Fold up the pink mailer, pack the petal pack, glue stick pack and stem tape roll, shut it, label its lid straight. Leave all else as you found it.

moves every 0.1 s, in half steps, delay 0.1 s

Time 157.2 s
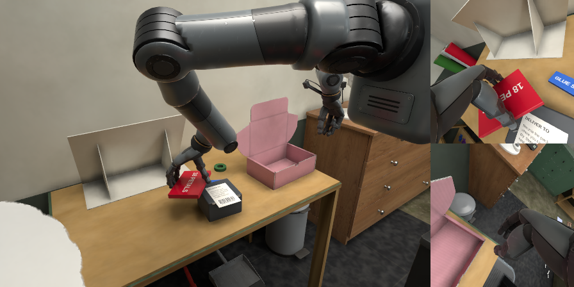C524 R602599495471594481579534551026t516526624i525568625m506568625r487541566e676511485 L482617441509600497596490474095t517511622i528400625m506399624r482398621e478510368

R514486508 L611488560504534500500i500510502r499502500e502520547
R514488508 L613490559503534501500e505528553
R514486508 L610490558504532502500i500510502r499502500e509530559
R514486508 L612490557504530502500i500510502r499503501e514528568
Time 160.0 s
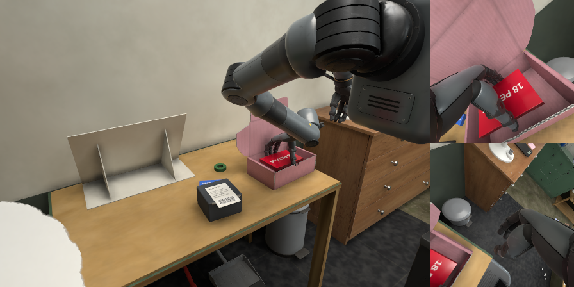C524 R613589501471594481579534552026t516526624i525568625m506568625r487541566e687502479 L564630494499600501556501417095t517511622i528400625m506399625r482398621e515537424

L497548499i501510502r499503501e520526498
L499538498i501510502r498503501
L502526499i501510502r498502500
L500520500i501510502r498502500
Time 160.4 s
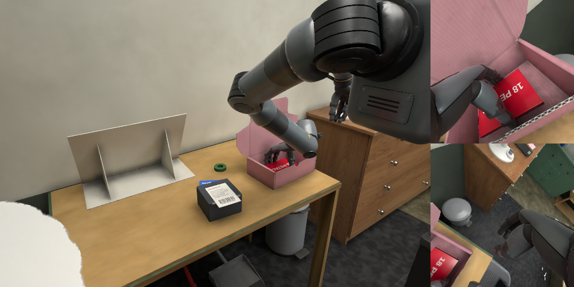C524 R613589501471594481579534552026t516526624i525568625m506568625r487541566e687502479 L564639494499600501556501417095t517511622i528400625m506399625r482398621e519543423

L500510500i501510502r498502500
Li501510502r498503501
Li501510502r498503501
Li501510502r498503501
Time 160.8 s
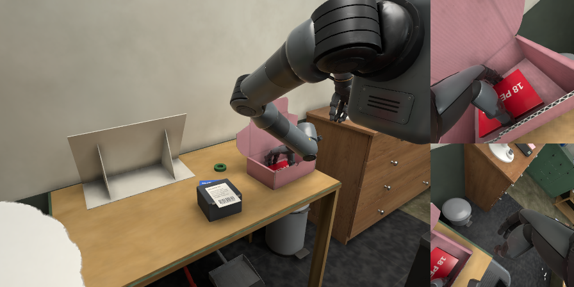C524 R613589501471594481579534552026t516526624i525568625m506568625r487541566e687502479 L564641494499600501556501417095t517511622i528400625m506399625r482398621e520545423

Li501510502r498502500
Li501510502r498502500
Lt500492502i501505501m500502500r499501500
Lt500501500i500501500m500501500r500500501
Li500499500m500499500r500499500
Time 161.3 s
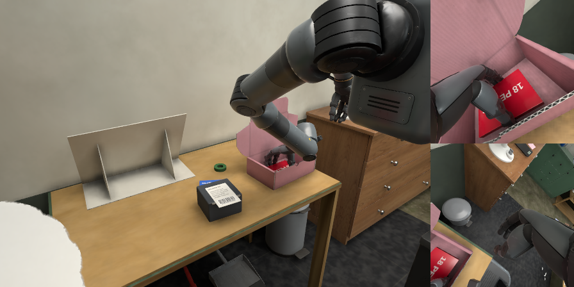C524 R613589501471594481579534552026t516526624i525568625m506568625r487541566e687502479 L564641494499600501556501417096t517511622i529399625m506399625r482398621e520545423

Lt500501500i500498500m500498500r500498500
L500500500i500498500m500497500r500497500
Lt500501499i500498499m500497500r500497500
Lt500503499i500498499m500496500r500497500
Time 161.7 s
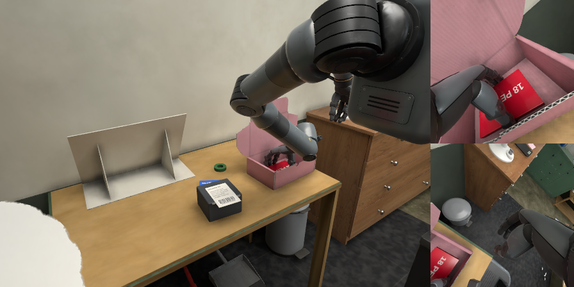C524 R613589501471594481579534552026t516526624i525568625m506568625r487541566e687502479 L564641494499600501556501417096t517514621i529397624m506397625r482395621e520545423

hold
Lt500501500i500496499
hold
Li500495498
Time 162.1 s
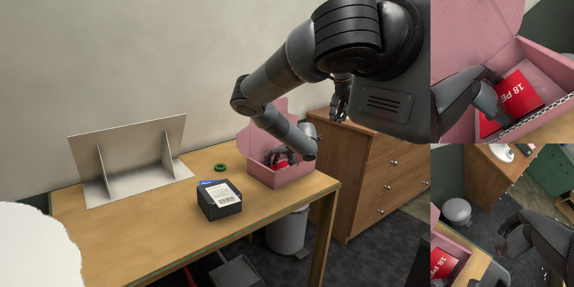C524 R613589501471594481579534552026t516526624i525568625m506568625r487541566e687502479 L564641494499600501556501417096t517516621i529397625m506393625r482392621e520545423

Lt500499500
L500488500m500499499
L500466500t500499500
L500434500e472462507
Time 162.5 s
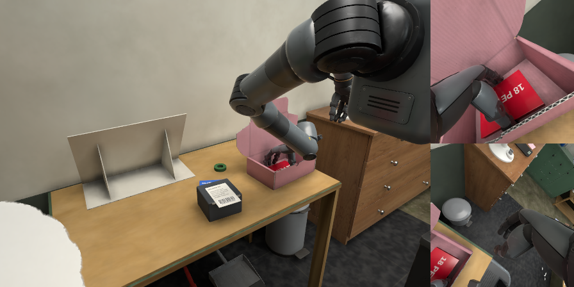C524 R613589501471594481579534552026t516526624i525568625m506568625r487541566e687502479 L564640494499600501556501417096t517515621i529396624m506392624r482392621e520544423

L498404501e464446509
L506392490e462442506
L520394470t500499501e466450501
L524420465e480466502
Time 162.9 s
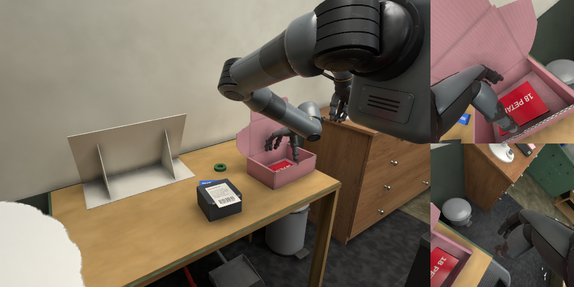C524 R613589501471594481579534552026t516526624i525568625m506568625r487541566e687502479 L566617491499600501556502417096t517514621i529396624m506392624r482392621e511532424

L514462480
hold
hold
hold
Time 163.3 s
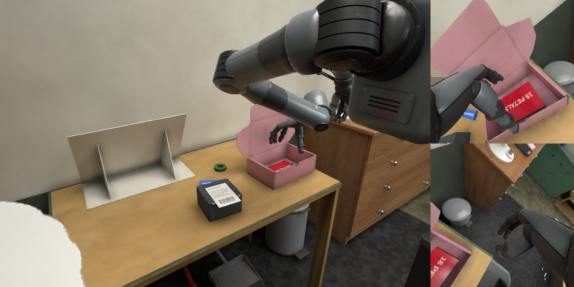C524 R613589501471594481579534552026t516526624i525568625m506568625r487541566e687502479 L568612489499600501556501417096t517514622i529396624m506392624r482392621e510530424

hold
hold
Lr500501500
Li500497499r502521501
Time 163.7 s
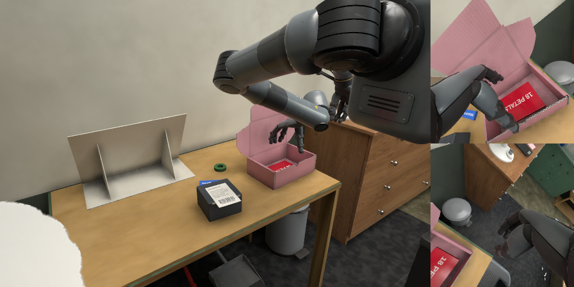C524 R613589501471594481579534552026t516526624i525568625m506568625r487541566e687502479 L568612489499600501556501417096t517513622i529396624m506392624r482392621e510530424

Lm500501500r505554485
Li500498499r505561460
Lm500501501r502539450
Lr501514466
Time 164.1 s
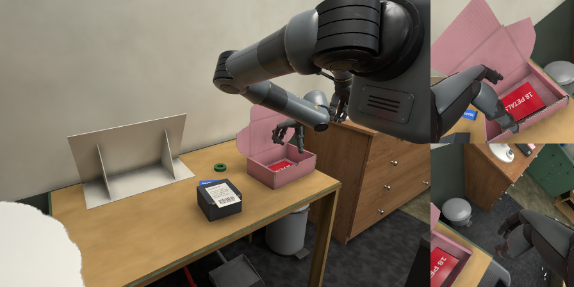C524 R613589501471594481579534552026t516526624i525568625m506568625r487541566e687502479 L568612489499600501556501417096t517514622i529395624m506393624r487455594e510530424

hold
Lr500501494
L494500494t500497501i500501500m500503500r500499495
L466500466500502500500t500492502i499506500m500508500
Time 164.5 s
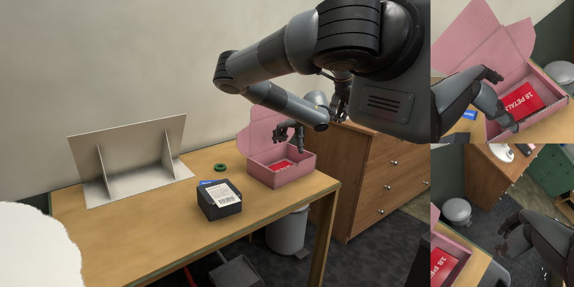C524 R613589501471594481579534552026t516526624i525568625m506568625r487541566e687502479 L568612489499600501556501417096t517513622i529398625m506393625r487461569e510530424

L437502435499506498500t500488502i499510500m500511500e432480447
L419502420500510496500t500490501m500511500e418470427
L415500418501512495500t500489500i499508499m500511500e417464414
L416500419499514494500t500490500i500503500m500510500e426464404
